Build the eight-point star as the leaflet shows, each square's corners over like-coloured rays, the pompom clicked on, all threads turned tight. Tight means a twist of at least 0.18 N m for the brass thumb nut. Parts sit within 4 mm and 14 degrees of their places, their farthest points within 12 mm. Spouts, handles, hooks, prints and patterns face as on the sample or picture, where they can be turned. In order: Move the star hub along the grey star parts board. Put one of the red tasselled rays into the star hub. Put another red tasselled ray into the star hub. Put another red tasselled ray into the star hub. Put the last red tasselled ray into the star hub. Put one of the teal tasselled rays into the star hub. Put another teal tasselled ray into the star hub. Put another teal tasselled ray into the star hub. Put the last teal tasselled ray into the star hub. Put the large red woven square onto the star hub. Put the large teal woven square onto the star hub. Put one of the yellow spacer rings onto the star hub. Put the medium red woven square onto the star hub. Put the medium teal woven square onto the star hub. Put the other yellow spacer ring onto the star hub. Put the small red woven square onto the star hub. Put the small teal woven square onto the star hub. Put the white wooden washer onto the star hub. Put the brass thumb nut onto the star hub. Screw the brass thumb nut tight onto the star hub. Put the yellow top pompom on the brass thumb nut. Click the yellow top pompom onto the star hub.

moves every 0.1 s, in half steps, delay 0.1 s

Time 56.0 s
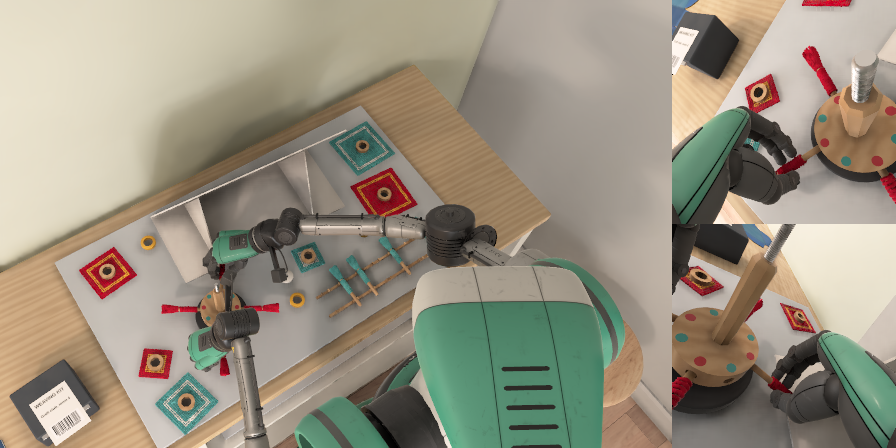C561 R466852407478597494403477494008t515537624i524560625m506559625r490540558l479540553e579786401 L468851364528595511595471511014t515470625i524440625m506441626r490460566l479461559e500818281

R502490501506504502500m500492497r499501499l500501499e504486514 Lt500493500
R502490501 Lt500495498i499502499m500502498
R502494501503502499500 L500500500t501488496i498504498m499505497r500500498l500499498
Rr500502499l500501499 L497498501496506499500t501482493i498507497m499508495r500500497l501500497
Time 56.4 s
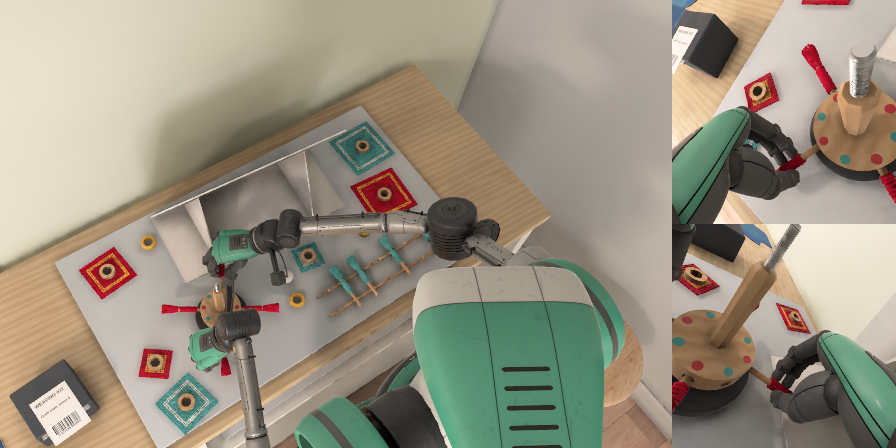C561 R466850407477597498403477495007t515537624i524559625m507559625r490541557l478541552e580783403 L469851364528595511595471511010t515467625i525442626m507443627r490460566l479461559e500818281

L496496501492510500500t502481494i498508497l501499497
L491494501490514499500t502482494i498509497m500509496r500500497l501499497
Rm499496499 L491494501490512499500r500500497
Rt499493503i500502501m500502502r500497510l501497509 L496496501494508500500m499509496r500500497l500500498
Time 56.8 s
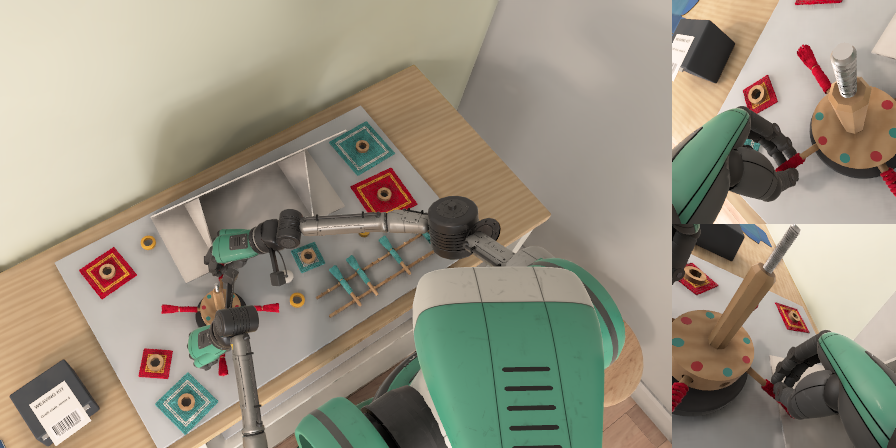C561 R466849407477597499403477496000t516546621i523555624m506554623r490543556l478542551e580783403 L468851364529596505595471507008t515466625i523443625m506443625r490460562l479460556e498817282

Rt499496503i500500502m500499502 Lr500500497l500500498
Ri500499501m500498501
Rt500498501i501500500m500501500 Lr500499497l500499498
Rt500490500i500507500m500509500
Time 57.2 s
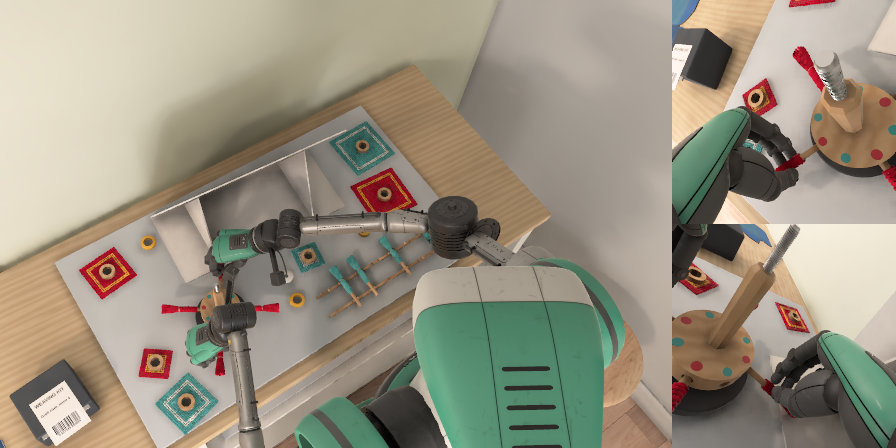C561 R466849407478597499403477496000t515542624i523556626m506554625r490540565l479539559e580783403 L467850364529596501596471504008t515466625i523443625m506443626r490460559l479460554e497817283

Rt500484500i500513500m500515500
Lr499499499l500499499
hold
hold
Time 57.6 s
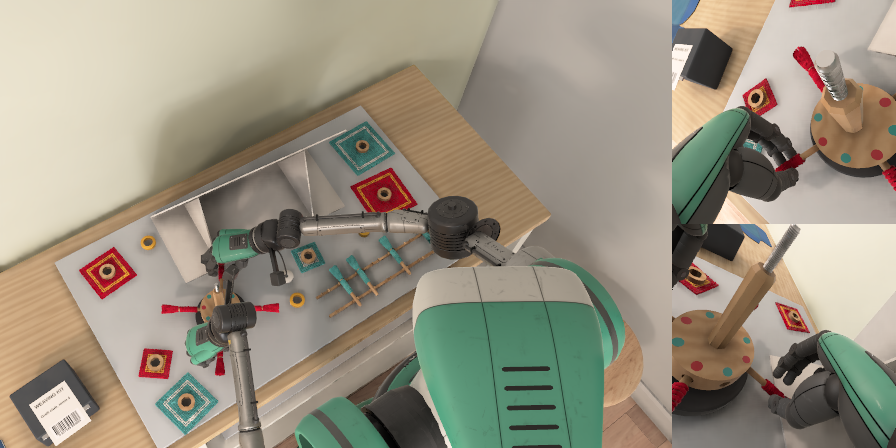C561 R466849407478597499403477496022t515528624i523566625m506566625r490540566l479539560e580783403 L467850364529596501596471504008t515466625i523443625m506443626r490459557l478459552e497817283

Lt501482494i499508497r500498499
hold
hold
R500502500494496498500
R497504501484490497500
